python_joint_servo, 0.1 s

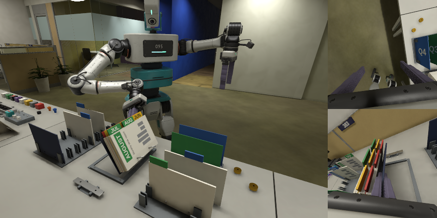R joints 33 52 -68 130 -6 -101 -43, 463 -309 133, 70 -43 -57, -72 -45 -54, 6. L joints 101 36 -88 83 -82 100 -103, 521 199 301, 0 0 -100, 49 -87 0, 128. Torso joints 384. Base. Camera 1130 -510 512, -81 45 -38, 48 87 1
right.servo_j([0.579, 0.912, -1.195, 2.264, -0.106, -1.754, -0.742])
right.gripper.move(0.006)
left.servo_j([1.756, 0.626, -1.529, 1.451, -1.438, 1.737, -1.793])
left.gripper.move(0.128)
torso.move(0.384)
base.move(0.000, 0.000, 0.000)

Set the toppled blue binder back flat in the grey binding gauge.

right.servo_j([0.529, 0.904, -1.160, 2.273, -0.179, -1.755, -0.754])
right.gripper.move(0.000)
left.servo_j([1.756, 0.630, -1.529, 1.458, -1.439, 1.736, -1.791])
